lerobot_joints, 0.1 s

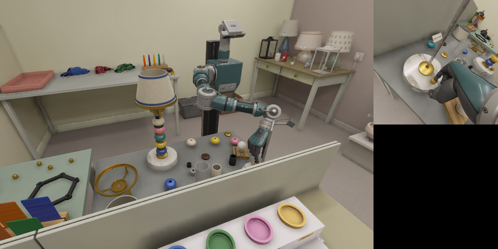R joints 85 19 -93 75 50 -100 128, 666 -90 67, 19 4 -98, 34 -94 3, 16, tips 15 24 124, 15 68 125, 6 43 74, -10 40 66, -22 39 60. Torso joints 529. Base. Camera 1196 -613 659, -82 25 -52, 30 95 -1
{"j1.pos": 85.3, "j2.pos": 19.1, "j3.pos": -92.6, "j4.pos": 75.3, "j5.pos": 49.6, "j6.pos": -100.4, "j7.pos": 128.2, "grip.pos": 17, "thumb_x.pos": 15.3, "thumb_y.pos": 24.5, "thumb_z.pos": 124.3, "index_x.pos": 14.7, "index_y.pos": 68.5, "index_z.pos": 124.8, "middle_x.pos": 6.5, "middle_y.pos": 43.4, "middle_z.pos": 74.3, "ring_x.pos": -10.2, "ring_y.pos": 39.9, "ring_z.pos": 65.7, "little_x.pos": -21.7, "little_y.pos": 39.2, "little_z.pos": 59.6, "t1.pos": 529.1, "forward.pos": 0.0, "left.pos": 0.0, "turn_left.pos": 0.0}

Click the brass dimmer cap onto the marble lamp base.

{"j1.pos": 84.0, "j2.pos": 19.2, "j3.pos": -92.7, "j4.pos": 74.7, "j5.pos": 49.9, "j6.pos": -98.9, "j7.pos": 128.1, "grip.pos": 19, "thumb_x.pos": 15.3, "thumb_y.pos": 24.6, "thumb_z.pos": 124.3, "index_x.pos": 14.7, "index_y.pos": 72.3, "index_z.pos": 126.5, "middle_x.pos": 6.2, "middle_y.pos": 43.4, "middle_z.pos": 74.0, "ring_x.pos": -10.2, "ring_y.pos": 39.9, "ring_z.pos": 65.8, "little_x.pos": -21.5, "little_y.pos": 39.2, "little_z.pos": 59.7, "t1.pos": 528.2, "forward.pos": 0.0, "left.pos": -0.1, "turn_left.pos": 0.0}
